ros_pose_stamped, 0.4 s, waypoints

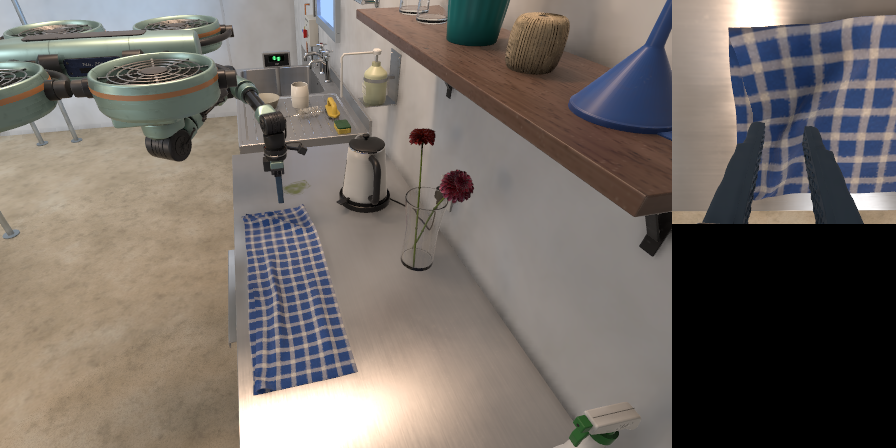R 360 -61 94, 0 -3 -100, -6 -100 3, 30. Camera 310 -1120 784, 17 77 -61, 98 -22 -1
pose: {position: {x: 0.3605, y: -0.0613, z: 0.0939}, orientation: {x: 0.999, y: -0.032, z: 0.001, w: 0.017}}
gripper: {position: 0.0300}

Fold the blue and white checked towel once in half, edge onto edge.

pose: {position: {x: 0.3635, y: -0.0365, z: 0.0720}, orientation: {x: 1.000, y: -0.001, z: 0.001, w: 0.017}}
gripper: {position: 0.0330}
